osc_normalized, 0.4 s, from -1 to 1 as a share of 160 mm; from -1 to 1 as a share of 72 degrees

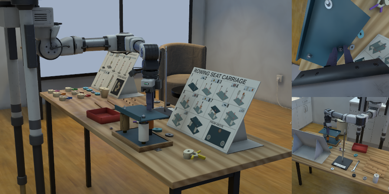R 524 -411 140, 0 1 -100, 73 68 1, 20. Base. Camera -299 -1731 539, 51 83 -23, 85 -52 0

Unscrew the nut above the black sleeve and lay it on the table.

[-0.001, 0.001, 0.002, 0.000, 0.001, -0.335, 0.83, 0.000, 0.000, 0.000]
